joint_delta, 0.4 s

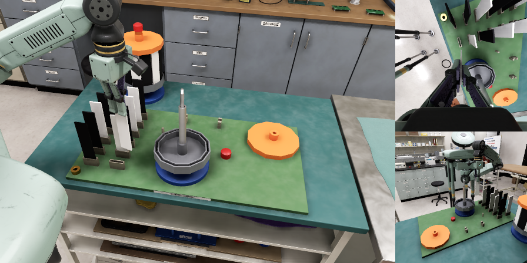R joints -56 114 53 107 53 114 33, 580 -31 245, 0 1 -100, 99 -16 0, 3. Torso joints 603. Base. Camera 43 -368 693, 73 19 -65, 27 -96 3

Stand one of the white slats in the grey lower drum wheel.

R634490508475522512690497
